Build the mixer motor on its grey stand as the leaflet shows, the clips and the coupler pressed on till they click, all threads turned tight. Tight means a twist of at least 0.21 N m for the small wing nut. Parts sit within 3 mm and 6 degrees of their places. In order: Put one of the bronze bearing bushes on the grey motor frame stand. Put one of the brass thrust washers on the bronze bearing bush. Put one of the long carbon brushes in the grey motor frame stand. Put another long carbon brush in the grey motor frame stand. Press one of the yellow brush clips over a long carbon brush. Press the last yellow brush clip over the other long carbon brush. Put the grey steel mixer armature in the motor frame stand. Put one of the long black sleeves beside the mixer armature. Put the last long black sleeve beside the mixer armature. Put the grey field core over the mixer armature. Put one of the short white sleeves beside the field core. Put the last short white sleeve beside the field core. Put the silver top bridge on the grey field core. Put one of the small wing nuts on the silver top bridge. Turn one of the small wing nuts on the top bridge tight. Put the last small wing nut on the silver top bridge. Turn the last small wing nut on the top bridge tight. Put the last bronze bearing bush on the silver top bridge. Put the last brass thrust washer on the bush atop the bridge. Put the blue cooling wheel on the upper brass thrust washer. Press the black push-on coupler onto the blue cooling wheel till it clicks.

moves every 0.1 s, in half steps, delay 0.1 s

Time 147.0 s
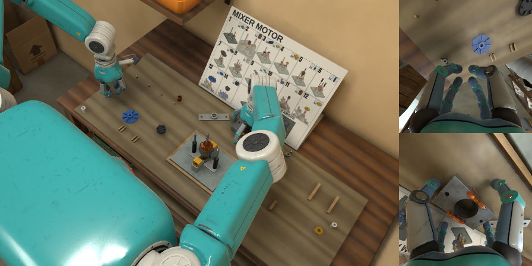C557 R554749413500600500429500570114t500436623i564500623m500564623r436500623e542673345 L443730435500600500591500458021t500517623i517500623m500483623r483500623e384634439

Rt500505500i496500500m500497500r505500500
Rt500506500i495500500m500496500
Ri495500500r505500500
Ri495500500m500496500r506500500
Rt500501500i495500500m500496500r506500500
Rt500502500i495500500m500496500r506500500
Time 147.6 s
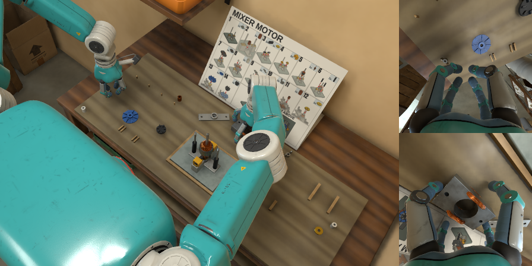C557 R554749413500600500429501570105t500442623i558500623m500560623r442500623e543672345 L443730435500600500591500458021t500517623i517500623m500483623r483500623e384634439

Rt500502500i495500500m500496500r506500500
Rt500503500i495500500m500496500r506500500
Rt500498500i495500500m500496500r506500500
Rt500498500i495500500m500501500r505500500
Ri495500500r506500500
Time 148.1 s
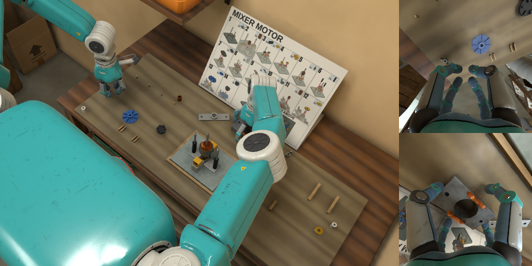C557 R554749413500600500429501570100t500443623i551500623m500556623r451500623e543672345 L443730435500600500591500458021t500517623i517500623m500483623r483500623e384634439

Ri495500500r505500500
Ri495500500r505500500
Ri495500500r505500500
Ri495500500r505500500
Ri495500500r505500500
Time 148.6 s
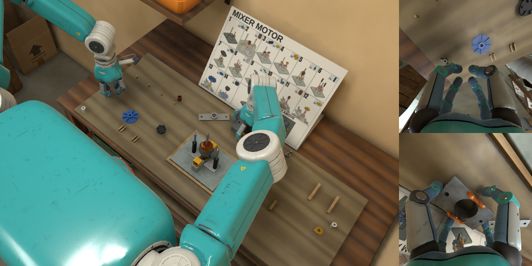C557 R554749413500600500429501570103t500441623i544500623m500557623r458500623e543672345 L443730435500600500591500458021t500517623i517500623m500483623r483500623e384634439

Ri495500500r505500500
Ri495500500r505500500
Ri495500500r505500500
Ri495500500r505500500
Ri495500500r505500500
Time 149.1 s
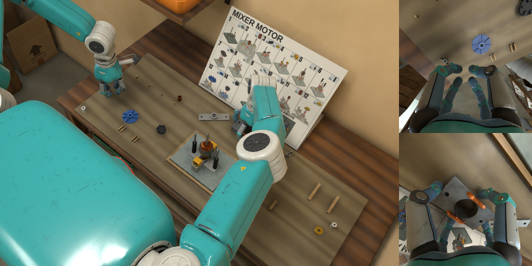C557 R554749413500600500429501570103t500441623i538500623m500557623r464500623e543672345 L443730435500600500591500458021t500517623i517500623m500483623r483500623e384634439

Ri499500500r505500500
Rt500507500i498500500m500499500r501500500
Rt500522499i480500493m500477499r520500493
Rt500536494i462500482m500457492r536500481
Rt500543489i453500470m500444482r545500469
Ri454500472r544500471
